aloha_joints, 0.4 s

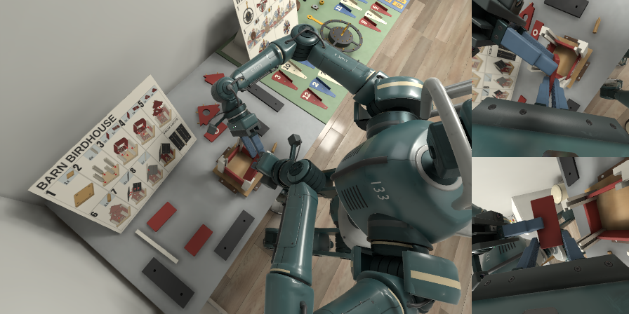R joints 89 33 -93 87 -32 85 0, 374 -36 199, -66 55 -52, 39 -33 -86, 47. L joints 115 30 -102 132 -102 63 3, 367 7 200, 40 -32 -86, -87 17 -46, 7. Torso joints 404. Base. Camera 443 249 819, -1 -38 -92, -97 -21 10
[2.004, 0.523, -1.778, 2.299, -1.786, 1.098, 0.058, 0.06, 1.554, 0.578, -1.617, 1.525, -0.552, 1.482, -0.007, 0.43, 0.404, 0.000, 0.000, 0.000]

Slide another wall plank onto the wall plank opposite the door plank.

[2.004, 0.523, -1.778, 2.299, -1.786, 1.098, 0.058, 0.00, 1.557, 0.577, -1.615, 1.513, -0.549, 1.495, -0.010, 0.53, 0.404, 0.000, 0.000, 0.000]
